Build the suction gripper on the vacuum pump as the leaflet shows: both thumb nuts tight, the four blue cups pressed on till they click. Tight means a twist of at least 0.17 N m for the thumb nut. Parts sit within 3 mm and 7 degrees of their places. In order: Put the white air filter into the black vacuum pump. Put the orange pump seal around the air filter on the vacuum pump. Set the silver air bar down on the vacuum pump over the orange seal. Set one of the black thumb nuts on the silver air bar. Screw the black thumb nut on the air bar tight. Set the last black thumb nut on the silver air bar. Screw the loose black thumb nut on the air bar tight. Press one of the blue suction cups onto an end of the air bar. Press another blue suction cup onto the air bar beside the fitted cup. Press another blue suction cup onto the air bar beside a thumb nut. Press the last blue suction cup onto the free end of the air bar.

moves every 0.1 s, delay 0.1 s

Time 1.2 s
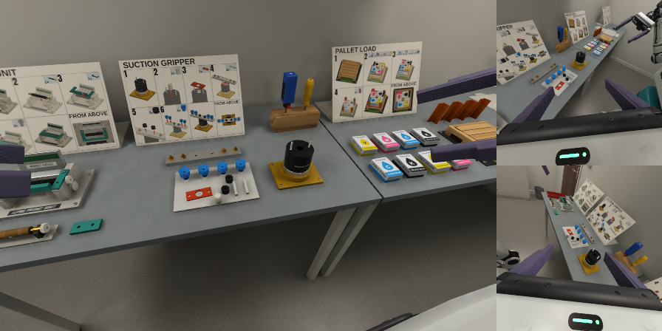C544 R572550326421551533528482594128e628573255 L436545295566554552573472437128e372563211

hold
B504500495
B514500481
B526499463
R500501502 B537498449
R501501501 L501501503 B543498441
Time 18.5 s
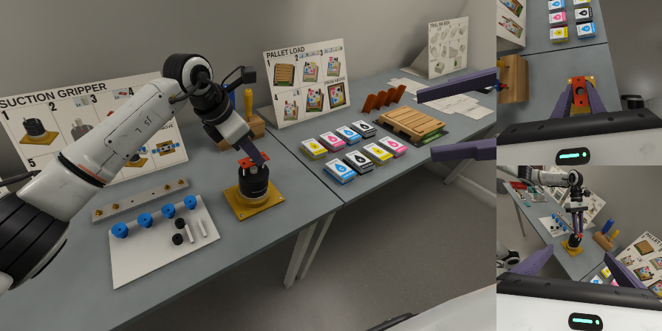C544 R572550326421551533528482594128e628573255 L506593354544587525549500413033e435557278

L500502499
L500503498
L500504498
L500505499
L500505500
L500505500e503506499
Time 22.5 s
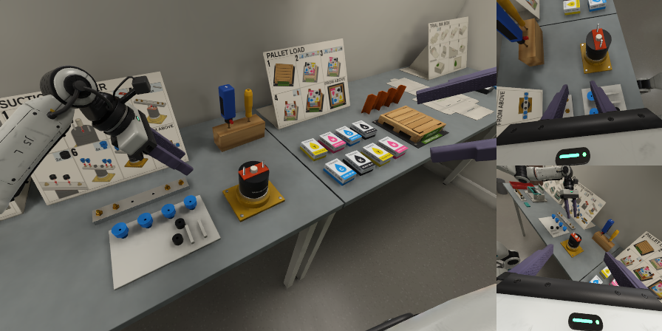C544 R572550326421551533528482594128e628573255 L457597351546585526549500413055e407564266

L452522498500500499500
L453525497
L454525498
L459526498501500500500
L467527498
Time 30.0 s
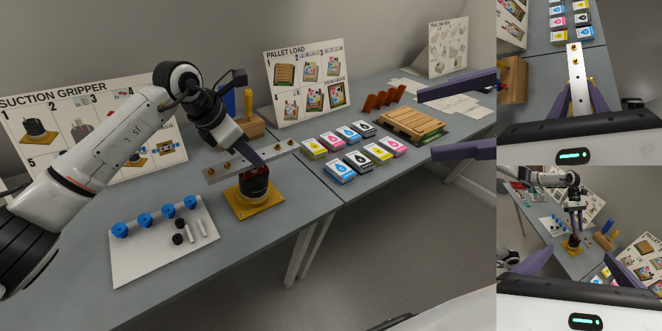C544 R572550326421551533528482594128e628573255 L505593352548584527549500413042e431561276

L500504499
L500504499
L500504500
L500504500
L500503500
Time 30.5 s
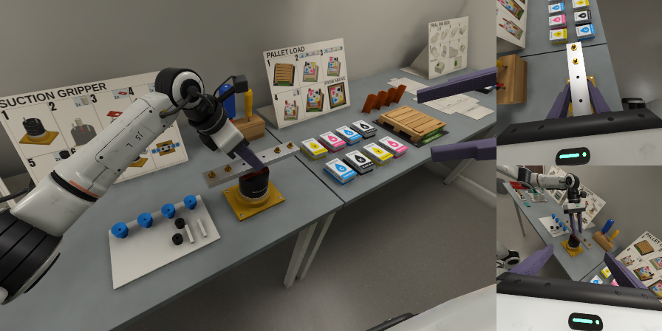C544 R572550326421551533528482594128e628573255 L505596352548584526549500413042e431562276

L500503500
L499503500
L499503500
L500503499
L500504499
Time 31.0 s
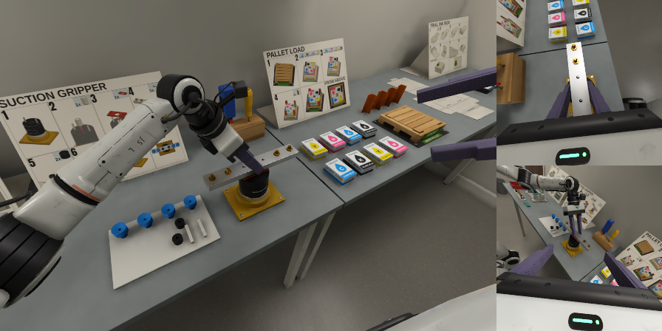C544 R572550326421551533528482594128e628573255 L505599353548584526548500413042e431563276

L500504500
hold
hold
hold
L500500500500500500513
hold
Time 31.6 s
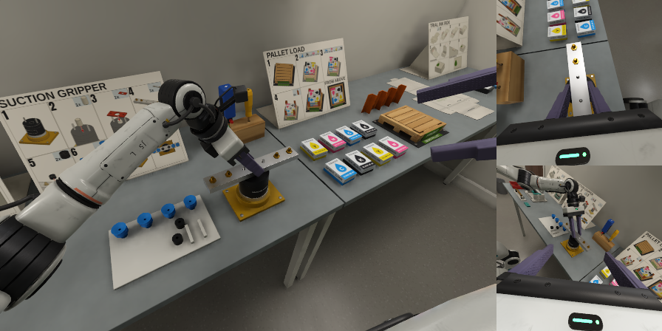C544 R572550326421551533528482594128e628573255 L505600352548584526549500413042e431564275

hold
hold
hold
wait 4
L500492499
L498483499500499500500
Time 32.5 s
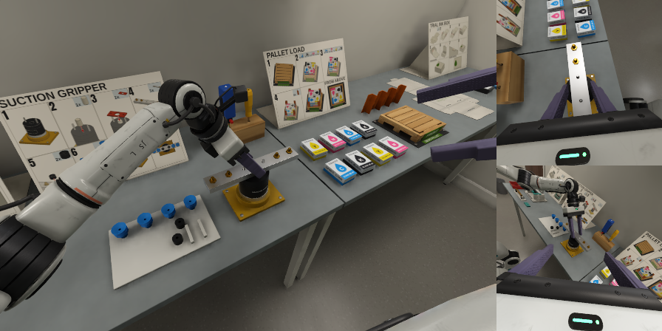C544 R572550326421551533528482594128e628573255 L505600353548584526549500413055e431564275

L489477495500496500500
L478477490500493500500
L466483484500490500500e470507489
L458490480500488500500
L454495478500487500500
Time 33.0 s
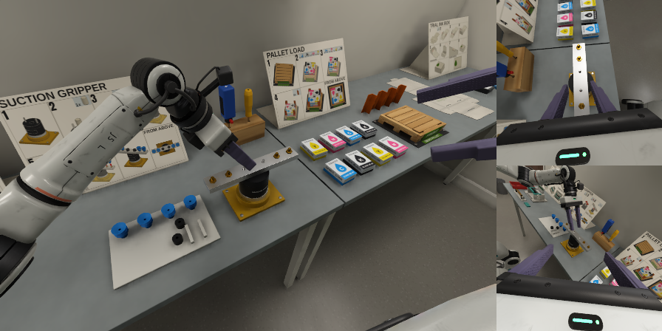C544 R572550326420551533528482594128e628573255 L496590348545584532557500418055e422563273

L453497478499487500500
L453498477499487500500
L453498477499487500500
L453497477499487500500
L453497477499487500500e472505471
